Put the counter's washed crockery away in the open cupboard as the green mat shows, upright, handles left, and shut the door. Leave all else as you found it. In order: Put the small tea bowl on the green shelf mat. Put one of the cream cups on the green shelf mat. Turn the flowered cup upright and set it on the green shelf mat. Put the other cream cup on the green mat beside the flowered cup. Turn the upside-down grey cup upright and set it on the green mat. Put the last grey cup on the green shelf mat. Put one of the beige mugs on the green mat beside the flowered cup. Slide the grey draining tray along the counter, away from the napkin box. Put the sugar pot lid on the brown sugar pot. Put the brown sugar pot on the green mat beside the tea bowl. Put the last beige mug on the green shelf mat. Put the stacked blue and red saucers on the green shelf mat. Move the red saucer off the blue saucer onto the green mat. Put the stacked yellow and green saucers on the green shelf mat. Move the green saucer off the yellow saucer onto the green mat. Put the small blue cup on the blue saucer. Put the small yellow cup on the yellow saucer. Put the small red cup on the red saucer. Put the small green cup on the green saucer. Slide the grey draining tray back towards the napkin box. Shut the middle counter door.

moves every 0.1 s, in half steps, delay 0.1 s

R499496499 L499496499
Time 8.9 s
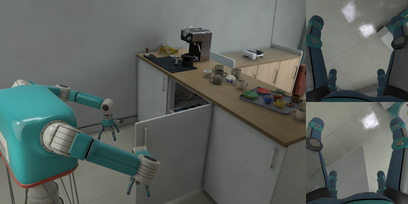C526 R489758519500600500436500577126t500427623i572500623m500572623r428500623e497674453 L434744622500600500564500424126t500573623i573500623m500427623r427500623e363674627

R501482496503500500500 L499482499501500496500
R504460493510502501500 L499460496503498491500
R507438490514504503500 L500436494503496486500
R508424486517506505500 L500422492503496483500
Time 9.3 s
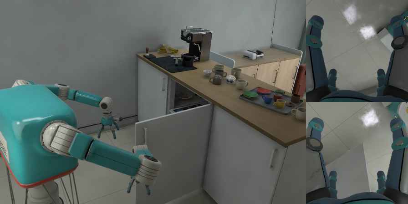C526 R490750518500600506437495578126t500427623i572500623m500572623r428500623e498670447 L435737622506600501565497424126t500573623i573500623m500427623r427500623e360671630

R512408484521506507500 L500406492504494479500
R514396480524508507500 L501392490504494476500
R515384479526508508500e499426424 L500382489504494473500
R515380476527508509500e490422421 L500378489502492472500
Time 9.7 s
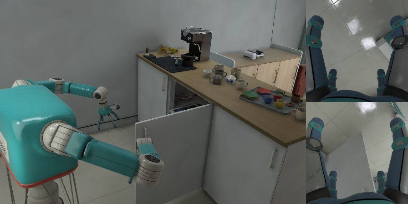C526 R493732515496598521442481579126t500427623i572500623m500572623r428500623e499661436 L435718620521598504567489427126t500573623i573500623m500427623r427500623e354665634

R515380479528508508500e482424424 L500378489502492472500
R515380479527508509500e476424433 L500376489502494472500
R517380483528508511500 L500376489502494472500
R515380490531508511500 L500376489502494472500
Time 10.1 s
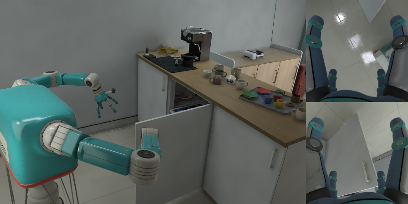C526 R497703510491590543449458575126t500427623i572500623m500572623r428500623e494640416 L436689618544590508567474430126t500573623i573500623m500427623r427500623e345653638

R513382498533508512500 L500378489502494472500
R513384507536508515500 L501378490501494470500
R513384518538510518500 L501378490501494470500
R510386527541510518500 L501376487501494470500
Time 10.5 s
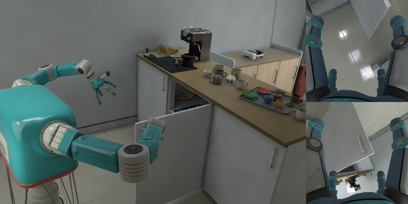C526 R499681511487577563457439566126t500427623i572500623m500572623r428500623e489632409 L436666616559580511563462433126t500573623i573500623m500427623r427500623e342646639

R509388534543508519500 L501378487501494470500
R508388538546508522500 L501378490501494470500
R508388541546508525500 L503378489501496470500
R509390542544506523500 L503376489501496470500
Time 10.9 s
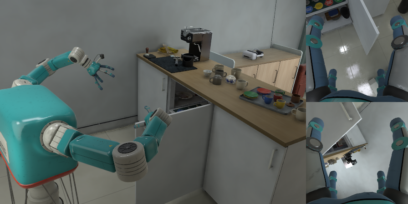C526 R501657519482550585472415545126t500427623i572500623m500572623r428500623e486628406 L437639614575565514556449435126t500573623i573500623m500427623r427500623e341638639

R508390544544504523500 L501378490499496469500
R508390544544504523500 L501378490498496470500
R506390542544504523500 L501378490498496470500
R508394541544502523500 L503378489501496470500
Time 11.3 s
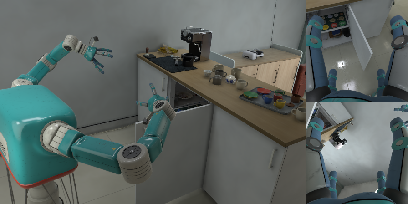C526 R503632529479517596489402515126t500427623i572500623m500572623r428500623e489633409 L438613611587547516546437437126t500573623i573500623m500427623r427500623e342630638

R508402538540500522500 L503380489501498470500
R505414535536500518500 L503380489498498470500
R502428527530500515500 L500392489498498473500
R502440521524500512500 L498404490500498475500
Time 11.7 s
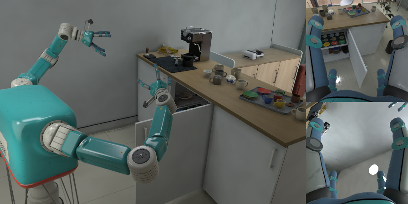C526 R505612537479487597504401487126t500427623i572500623m500572623r428500623e495641418 L438587609594528518533428438126t500573623i573500623m500427623r427500623e347622636

R500458514517498508500 L500422492500498480500
L500434494500500483500
R500496500501500501500 L500456494500500489500
R499498499 L499480496
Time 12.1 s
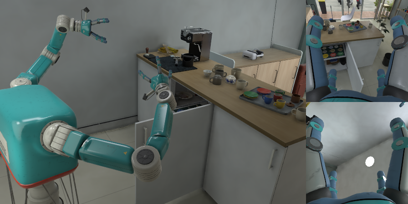C526 R505605540479476595509403478126t500427623i572500623m500572623r428500623e498645424 L439571608597514518523424439126t500573623i573500623m500427623r427500623e351616634

hold
hold
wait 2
L497496500
R497494497 L496494499
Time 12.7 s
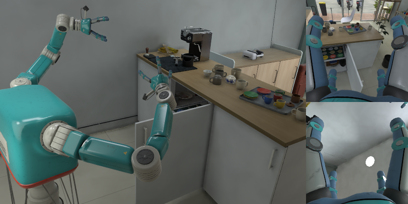C526 R505605540479476595510403478126t500427623i572500623m500572623r428500623e498645424 L439570608597513519522424439126t500573623i573500623m500427623r427500623e352615633

hold
hold
L499498499
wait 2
R497496500
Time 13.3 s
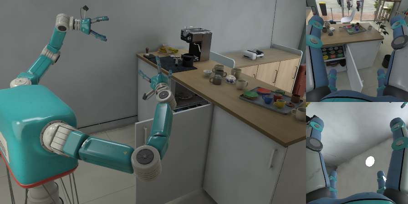C526 R505605539479476595510403478126t500427623i572500623m500572623r428500623e498645424 L439570608597513519522424439126t500573623i573500623m500427623r427500623e351615633

R500490503503502503500
R503484508506502506500
R506478511507504507500e504494513
R510474515510506510500e506490517
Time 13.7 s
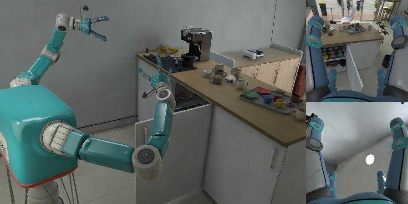C526 R506603541481473594512404475126t500427623i572500623m500572623r428500623e498645425 L439570608597513519522424439126t500573623i573500623m500427623r427500623e351615633

R512470520510508513500e507492521
R515472525510510515500e509492525
R517472531507512518500e509488528
R520478536503514520500e509486531
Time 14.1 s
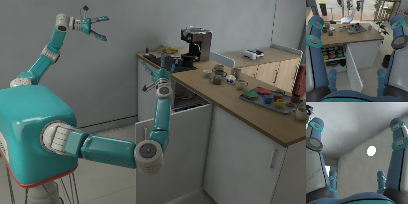C526 R510597547492464593521408467126t500427623i572500623m500572623r428500623e500642431 L439570608597514519522424439126t500573623i573500623m500427623r427500623e351615633

R522482541500516520500e510480532
R522492546495516523500
R521504553486518523500
R514516558479516522500e505470541
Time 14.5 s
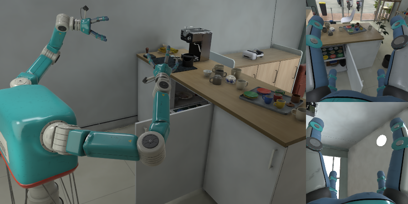C526 R514595556507466594530411466126t500427623i572500623m500572623r428500623e502639437 L439570608597513519522424439126t500573623i573500623m500427623r427500623e351615633

R505528558472516520500e506474545
R495544557462514519500e504468545 Le497500500
R488554553455512515500e499462544
R484560543445510508500e495452543
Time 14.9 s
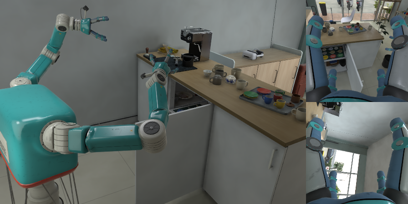C526 R516604569521491597540410483126t500427623i572500623m500572623r428500623e503632446 L439570608597513519522424439126t500573623i573500623m500427623r427500623e351615633

R485562524436510500500e492448540
R489558500432510493500e489448531
R495544479432508487500e488450524
R498536462433504486500e488456519
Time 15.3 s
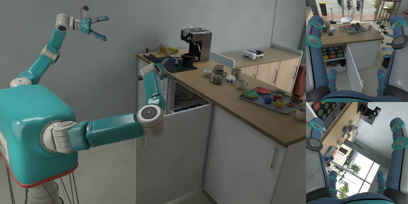C526 R514618572529535589539411522126t500427623i572500623m500572623r428500623e501622454 L439570608597513519522424439126t500573623i573500623m500427623r427500623e351615633

R496524449435500487500e488462516
R491518444439496488500e487464513
R485510441440490490500e486464512
R481504440443486492500e486466509
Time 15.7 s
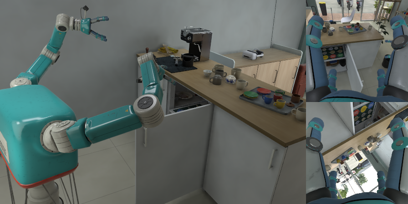C526 R513624561533568565530427561126t500427623i572500623m500572623r428500623e499613458 L439570608597513519522424439126t500573623i573500623m500427623r427500623e351615633

R476500438449486495500e486468509
R476496441455486498500e487472504
R475492445459484499500e489476506
R477490452463484501500e489478506
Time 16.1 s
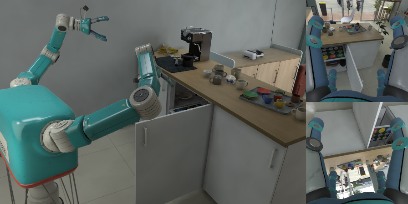C526 R508625548529587540520454587126t500427623i572500623m500572623r428500623e496606459 L439570608597513519522424439126t500573623i573500623m500427623r427500623e351615633

R479488458469486501500
R482488466477490500500
R488490475484492502500
R493494485490494502500
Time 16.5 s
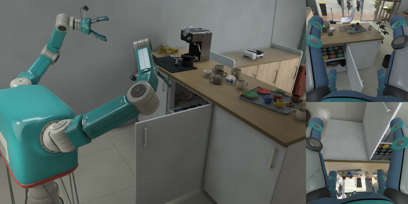C526 R504623539526594524511473596126t500427623i572500623m500572623r428500623e494602460 L439570608597513519522424439126t500573623i573500623m500427623r427500623e351615633

R496496493
R497496497
hold
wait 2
B501500503
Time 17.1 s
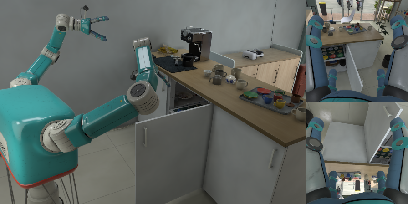C526 R503623538525595521509476597126t500427623i572500623m500572623r428500623e493602460 L439570608597513519522424439126t500573623i573500623m500427623r427500623e351615633

B503500510
B506500521
R497498500 B509501532
B512502541
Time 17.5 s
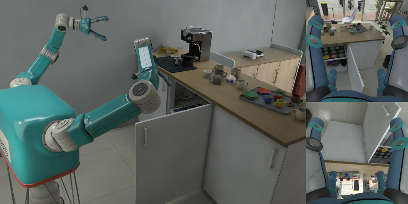C526 R504623542524594522507476597126t500427623i572500623m500572623r428500623e496602464 L437570610597514521524424440126t500573623i573500623m500427623r427500623e349615633

R500498503 L497498503 B515503548
B518505554
B521507558
R497498503 B522509556
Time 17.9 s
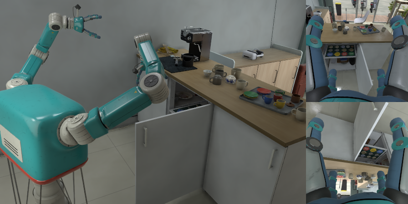C526 R500623566520594526491476597126t500427623i572500623m500572623r428500623e505602488 L423570622592513537533424444126t500573623i573500623m500427623r427500623e333615631

B523511555
R500498500499500499500 B525513556
B526516556
B527518558
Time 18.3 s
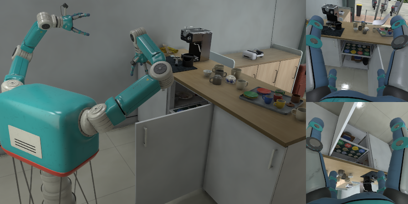C526 R488623604514595530466476591126t500427623i572500623m500572623r428500623e513602535 L399570638580513559546424454126t500573623i573500623m500427623r427500623e307615623

B528520558
B527522555
B525524551
L499498499 B524526546
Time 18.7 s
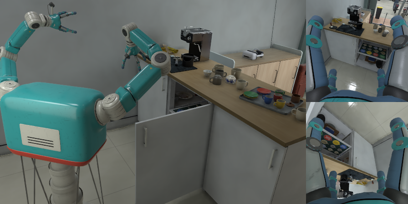C526 R472623632507595532448476582126t500427623i572500623m500572623r428500623e512602565 L378570648566513574555424465126t500573623i573500623m500427623r427500623e294615615

B522528539
B519530533
B515532524
B512534515
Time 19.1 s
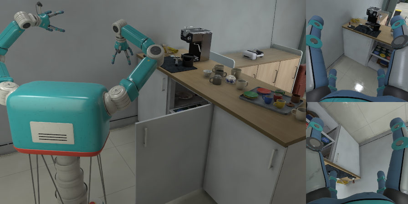C526 R451623658501595532433477570126t500427623i572500623m500572623r428500623e503602602 L356570654549513586561424477126t500573623i573500623m500427623r427500623e279615603

R501496496 L503496497 B509535505
B505536496
B502537487
B503537485
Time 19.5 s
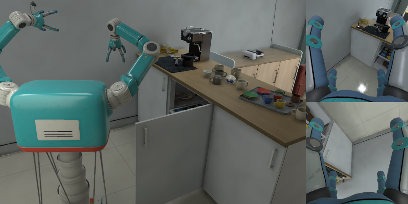C526 R444623665499595532429477566126t500427623i572500623m500572623r428500623e500602610 L350570656544514589562424481126t500573623i573500623m500427623r427500623e277615601

R500496494 B508537486
R499500501 L497500503 B516537479
B525536475
B533536471
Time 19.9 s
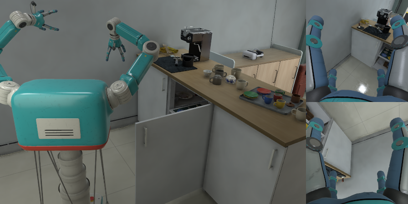C526 R444623671499595533428476565126t500427623i572500623m500572623r428500623e500602619 L349570661543513589562424481126t500573623i573500623m500427623r427500623e276615609

B540534467
B547533463
B553531461
R501498499 B558529459
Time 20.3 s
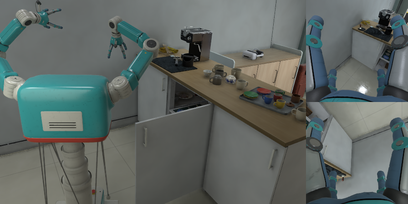C526 R444623687499595533429476566126t500427623i572500623m500572623r428500623e500602632 L349570678545513589562424480126t500573623i573500623m500427623r427500623e276615625

B562527458
B566525458
L503498500 B569523457
B570521457
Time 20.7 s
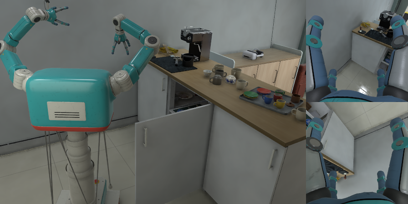C526 R448623712500595533431476569126t500427623i572500623m500572623r428500623e501602655 L353570707548513587561424478126t500573623i573500623m500427623r427500623e277615656

B570518457
R501496496 B568516458
B567514458
B564513459
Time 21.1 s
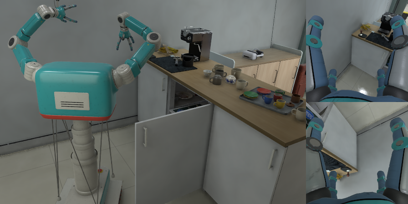C526 R454623743502595532435477572126t500427623i572500623m500572623r428500623e505602687 L359570743552513584560424475126t500573623i573500623m500427623r427500623e281615699

B559511460
B554509461
B548508463
B541507464
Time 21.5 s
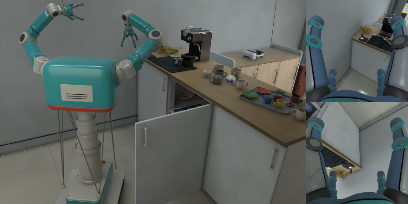C526 R459623766503595532437477574126t500427623i572500623m500572623r428500623e508602706 L364570769555514583559424473126t500573623i573500623m500427623r427500623e285615726

L500496494 B533506465
B526505467
B517505469
B508504474
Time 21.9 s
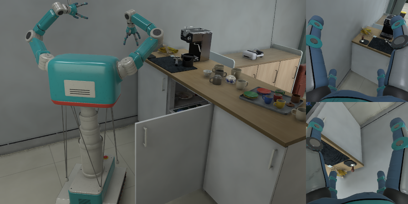C526 R463623777504595532439477576126t500427623i572500623m500572623r428500623e510602714 L368570782557514581559424472126t500573623i573500623m500427623r427500623e287615738

B502503482
B501502486
B502501480
B504501470
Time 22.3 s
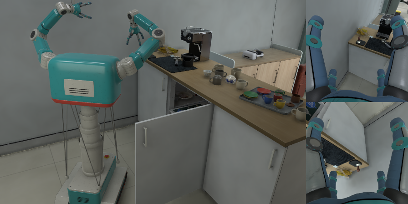C526 R468623775505595532443476579126t500427623i572500623m500572623r428500623e512602711 L374570785561513578557424469126t500573623i573500623m500427623r427500623e291615746

B505500461
R501498499 B507498453
B509497446
L504498501 B510495439
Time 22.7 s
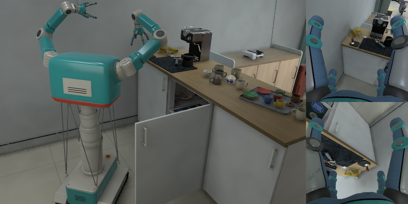C526 R479623769509595531451476584126t500427623i572500623m500572623r428500623e516602701 L386570789568513572553424463126t500573623i573500623m500427623r427500623e300615759

R503498500 B511493434
B512491432
B514488433
B515486434
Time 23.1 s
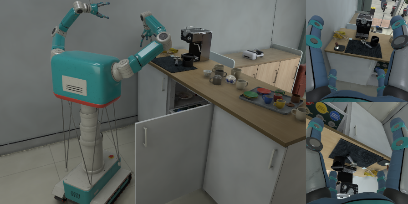C526 R503623752516595528473476593126t500427623i572500623m500572623r428500623e523602673 L417570793584513553543424451126t500573623i573500623m500427623r427500623e331615788

B515483438
B514481439
B513478441
B513475442
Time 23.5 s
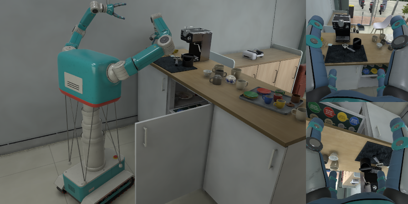C526 R521623733522595524494476597126t500427623i572500623m500572623r428500623e523602655 L446570792593513533531424443126t500573623i573500623m500427623r427500623e356615804

B512472443
B512470445
B510467449
B509465455
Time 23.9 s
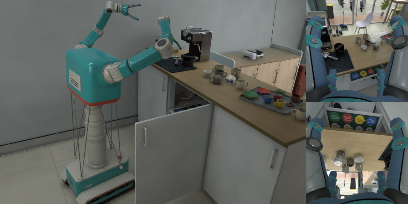C526 R535623709527595519517476596126t500427623i572500623m500572623r428500623e519602633 L476570784598513511517424437126t500573623i573500623m500427623r427500623e391615817

B508462461
R500498500 B507460467
B505458474
B504456482
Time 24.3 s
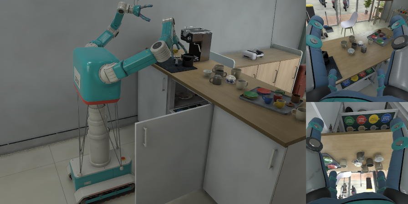C526 R543623689530595513534476591126t500427623i572500623m500572623r428500623e513602617 L499570773599513492505424435126t500573623i573500623m500427623r427500623e421615821

B504454491
R496496501 L494496500 B504453497
B503452500
hold
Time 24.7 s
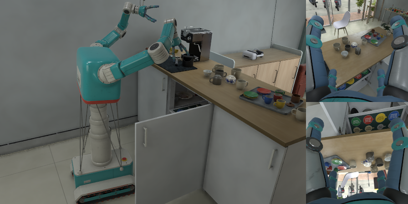C526 R545623681530595511541476588126t500427623i572500623m500572623r428500623e509602611 L507570768598514485501424435126t500573623i573500623m500427623r427500623e433615821

hold
hold
hold
hold
